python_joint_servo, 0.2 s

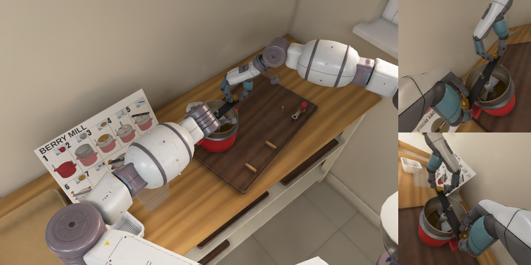R joints 99 31 -88 77 100 -51 -25, 823 -6 175, 1 4 -100, 41 91 4, 20, tips 20 38 153, 34 77 154, 9 80 155. L joints 101 53 -94 113 48 -64 67, 724 181 177, 5 0 -100, -100 7 -5, 34, tips 21 -31 153, 34 -85 154, 9 -85 155. Torso joints 525. Base. Camera 65 381 1146, 54 -17 -82, -32 -95 -2
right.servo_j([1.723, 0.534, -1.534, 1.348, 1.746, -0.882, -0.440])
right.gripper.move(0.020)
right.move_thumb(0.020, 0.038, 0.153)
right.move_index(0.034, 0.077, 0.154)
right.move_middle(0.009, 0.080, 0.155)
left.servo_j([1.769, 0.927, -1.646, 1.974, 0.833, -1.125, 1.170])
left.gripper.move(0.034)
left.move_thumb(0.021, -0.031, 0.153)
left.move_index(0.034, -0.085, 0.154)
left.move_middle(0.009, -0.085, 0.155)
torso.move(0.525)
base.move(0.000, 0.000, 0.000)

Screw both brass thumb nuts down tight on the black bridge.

right.servo_j([1.743, 0.549, -1.570, 1.395, 1.649, -0.829, -0.253])
right.gripper.move(0.005)
right.move_thumb(0.024, 0.059, 0.147)
right.move_index(0.032, 0.067, 0.152)
right.move_middle(0.008, 0.066, 0.150)
left.servo_j([1.769, 0.926, -1.647, 1.972, 0.833, -1.125, 1.169])
left.move_thumb(0.021, -0.030, 0.153)
left.move_middle(0.009, -0.086, 0.155)
